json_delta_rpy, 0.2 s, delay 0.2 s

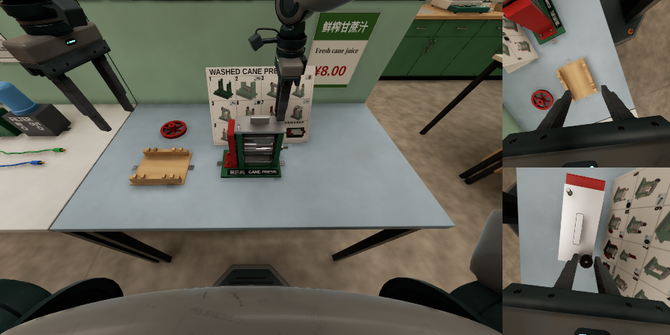R 597 -90 1057, 1 0 -100, 100 3 1, 37. L 479 333 1129, 0 0 -100, -97 26 0, 69. Base. Head 0 52. Camera 130 2 1379, 61 0 -80, 0 -100 0

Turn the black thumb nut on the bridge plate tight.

{"right": {"position": {"x": 0.2, "y": -0.5, "z": -0.6}, "rotation": {"roll": 0.3, "pitch": 0.1, "yaw": 23.8}}, "left": {"position": {"x": 0.1, "y": -0.3, "z": 0.1}}}
